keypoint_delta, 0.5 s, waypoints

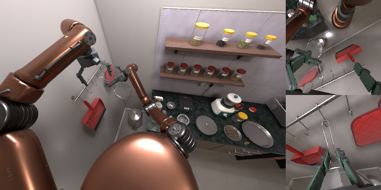R -296 641 616, -81 58 -11, 4 23 97, 24. L -273 415 435, 0 100 0, -82 0 -57, 138. Camera 1075, 0 79 61, 100 0 0

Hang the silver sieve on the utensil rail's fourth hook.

R488569497464433538460419492 L500500500
